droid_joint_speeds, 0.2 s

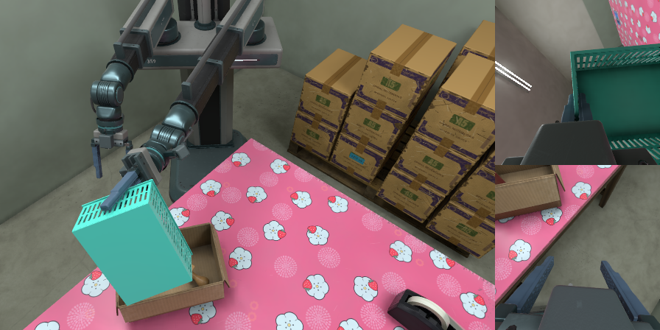R joints 10 56 56 0 -64 0, 659 -281 150, 43 -8 -90, -18 -98 0, 80. L joints -21 166 171 5 14 -119, 957 -177 420, 91 -33 24, 34 31 -89, 4. Torso joints 655. Camera 1296 3 916, -65 11 -76, 10 99 5

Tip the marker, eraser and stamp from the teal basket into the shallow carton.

[0.00, 0.000, 0.000, 0.00, 0.00, 0.00, 0.00, -0.04, -0.008, -0.008, -0.14, 0.15, -0.09, 1.00, 0.000]
